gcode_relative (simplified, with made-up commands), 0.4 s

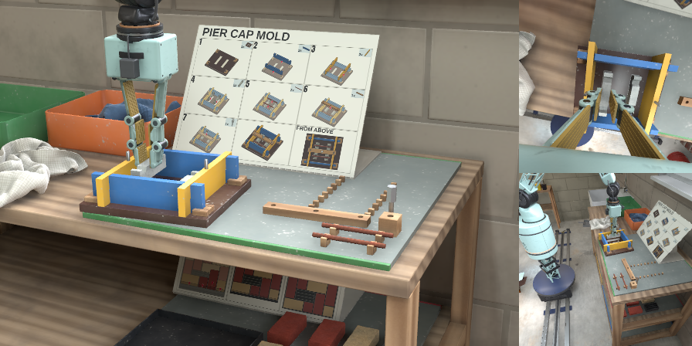R 408 -583 103, 1 0 -100, -51 -86 0, 20. Base. Camera -1164 -519 603, 93 -17 -33, -19 -98 -2

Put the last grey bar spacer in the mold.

G91 G1 X1.2 Y0.6 Z-18.4 A0.0 B0.0 C0.0 S9.3
